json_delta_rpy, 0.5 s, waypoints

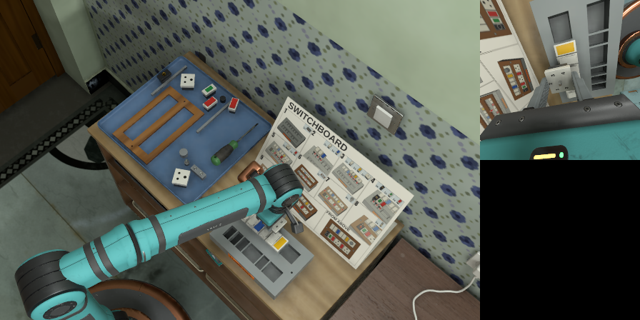R 548 -249 107, 0 1 -100, -98 18 0, 44. Camera 33 -493 1500, 39 27 -88, 58 -82 0

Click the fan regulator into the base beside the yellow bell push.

{"arm": {"position": {"x": -34.7, "y": -77.2, "z": -14.2}, "rotation": {"roll": -0.1, "pitch": 0.3, "yaw": 1.1}, "grip": 0.31}}
